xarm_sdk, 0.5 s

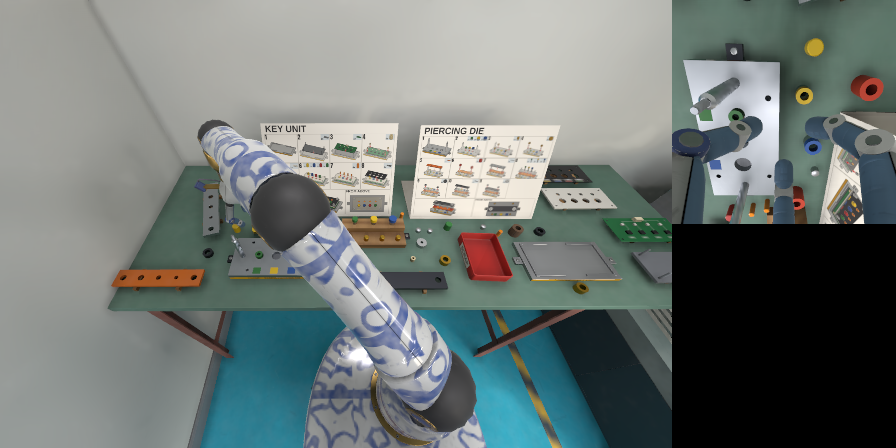R 480 399 130, 2 2 -100, 88 -47 1, 43, tips 0 -30 147, 26 15 146, -26 15 146. Base. Camera 15 151 687, 61 0 -79, 0 -100 0
arm.set_servo_cartesian([480.3, 399.3, 130.0, 179.6, -1.6, 61.7])
arm.set_gripper_position(260)
arm.move_thumb(0.0, -30.1, 146.9)
arm.move_index(25.6, 15.0, 146.3)
arm.move_middle(-25.5, 14.6, 146.2)
base.move(0.0, 0.0, 0.0)

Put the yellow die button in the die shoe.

arm.set_servo_cartesian([513.3, 410.2, 64.9, 179.5, 0.1, 44.6])
arm.set_gripper_position(261)
arm.move_thumb(0.0, -29.6, 146.4)
arm.move_index(25.0, 14.8, 146.1)
arm.move_middle(-25.3, 14.4, 146.1)
